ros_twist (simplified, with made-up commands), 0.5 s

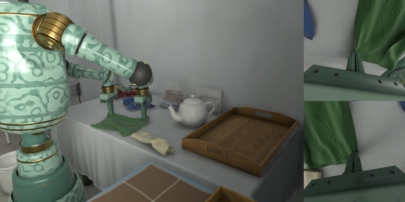R 480 -196 29, 3 0 -100, 93 36 3, 1. L 406 -15 29, 3 0 -100, -93 -37 -3, 2. Base. Camera -338 -1048 495, 68 66 -31, 68 -73 -5

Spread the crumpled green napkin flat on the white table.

right_twist: {linear: {x: 0.003, y: -0.013, z: 0.098}, angular: {x: 0.02, y: -0.18, z: -0.14}}
right_gripper: {position: 0.000}
left_twist: {linear: {x: 0.021, y: -0.009, z: 0.105}, angular: {x: 0.02, y: -0.18, z: -0.15}}
left_gripper: {position: 0.000}
cmd_vel: {linear: {x: 0.000, y: 0.000}, angular: {z: 0.000}}
